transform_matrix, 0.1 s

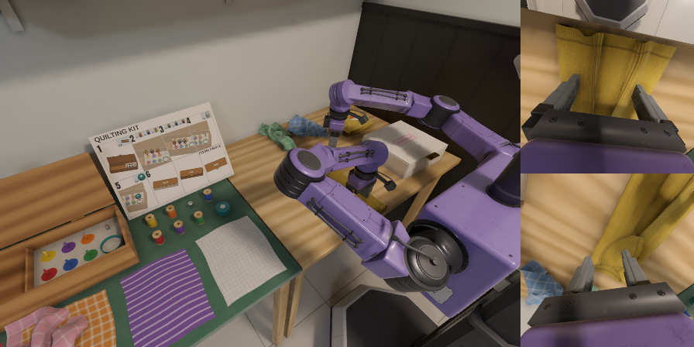R 554 -28 125, 0 0 -100, -65 76 0, 50. L 357 28 24, 0 0 -100, -1 100 0, 94. Base. Camera 7 636 717, 63 -39 -67, -53 -84 -2
right matrix: -0.757 -0.653 0.000 0.554 -0.653 0.757 0.002 -0.028 -0.001 0.002 -1.000 0.125; gripper: 0.050
left matrix: -1.000 -0.009 -0.001 0.357 -0.009 1.000 0.003 0.028 0.001 0.003 -1.000 0.024; gripper: 0.094
base: 0.000 0.000 0.000

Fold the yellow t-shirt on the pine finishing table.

right matrix: -0.689 -0.725 -0.001 0.558 -0.725 0.689 0.002 -0.037 -0.001 0.002 -1.000 0.125
left matrix: -1.000 -0.008 0.000 0.357 -0.008 1.000 0.001 0.028 0.000 0.001 -1.000 0.016
